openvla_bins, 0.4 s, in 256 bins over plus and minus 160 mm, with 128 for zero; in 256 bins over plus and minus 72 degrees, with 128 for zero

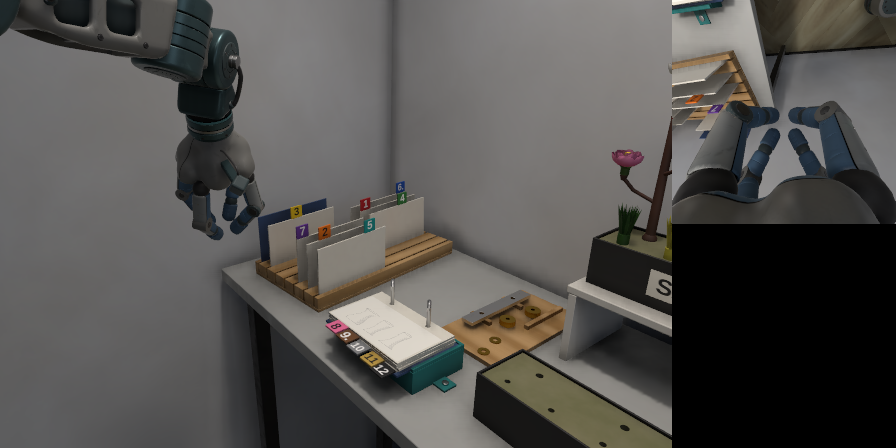R -173 -5 790, -5 74 67, -96 -22 17, 25, tips 0 -22 157, 22 0 158, 0 22 158, -21 0 158. Base. Camera 471, -2 -93 -37

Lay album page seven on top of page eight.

118 118 133 117 113 125 39 128 128 128 128 128 128 128 128 128 128 128 128 128 128 128
